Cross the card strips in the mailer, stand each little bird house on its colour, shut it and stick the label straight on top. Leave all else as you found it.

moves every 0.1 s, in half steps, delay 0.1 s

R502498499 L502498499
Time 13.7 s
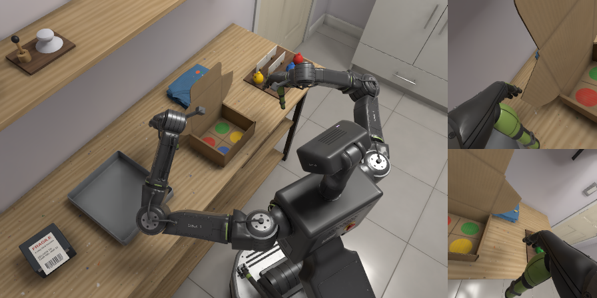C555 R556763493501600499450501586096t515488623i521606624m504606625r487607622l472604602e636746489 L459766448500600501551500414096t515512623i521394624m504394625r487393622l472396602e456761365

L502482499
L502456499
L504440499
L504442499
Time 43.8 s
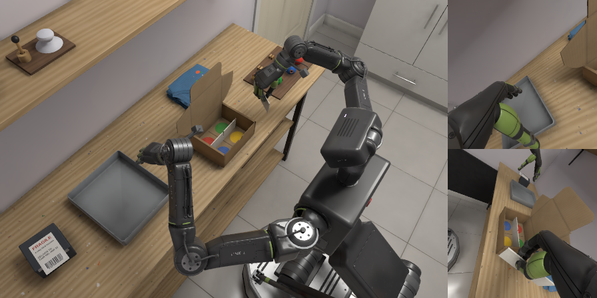C555 R544764490501600500411501455000t515539624i523552625m506551625r490543556l478541551e632749516 L458754408500600501580500439096t515512623i521394624m504394625r487393622l472396602e485755335

R420506433500464500500t500518493i499494497m499489494e402494489
R420510437500464500500e404494482
R422512438498466501500e402500474
R429516440498468501500e409504470
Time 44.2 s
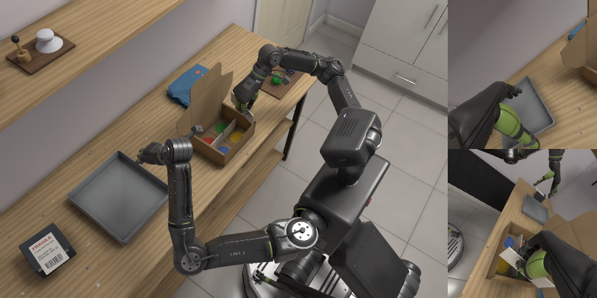C555 R527766476501600501426501433000t515539624i523553625m505551625r490543556l478541551e610748514 L458753408500600501580500439096t515512623i521394624m504394625r487393622l472396602e485755335

R447516450501474502500
R467510460501482502500
R487504479501490502500
hold
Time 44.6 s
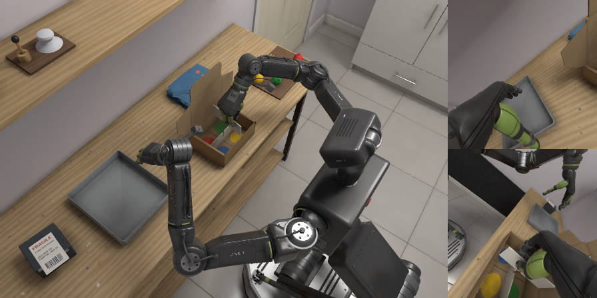C555 R516769465501600500439501421000t515539624i523553625m504551625r490543556l478541551e593749508 L458754408500600501579500439096t515512623i521394624m504394625r487393622l472396602e485755335

hold
R503498501
hold
R503500501
hold
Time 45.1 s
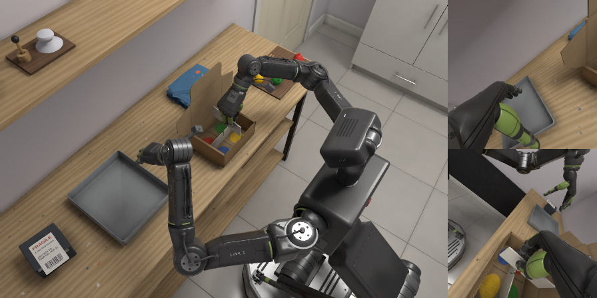C555 R515769465501600501440501420000t515539624i523553625m504551625r490543556l478541551e593749508 L458753408500600501579500439096t515512623i521394624m504394625r487393622l472396602e485755335

hold
Rt499517493
R503498501
hold
R501500504496494501500
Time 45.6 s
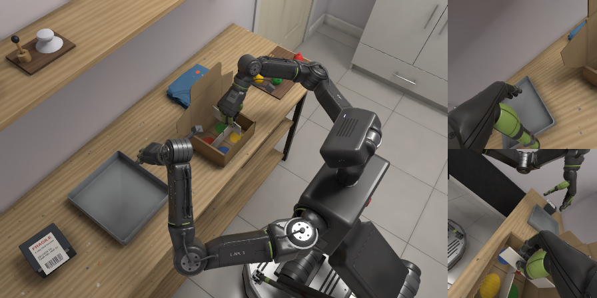C555 R516770465501600501440501420000t514539624i523553625m504551625r490543556l478541551e593749508 L458754408500600501580500439096t515512623i521394624m504394625r487393622l472396602e485755335

R500504506493484504500
R496512508493480504500
R496522508495482504500
R497530505497488503500
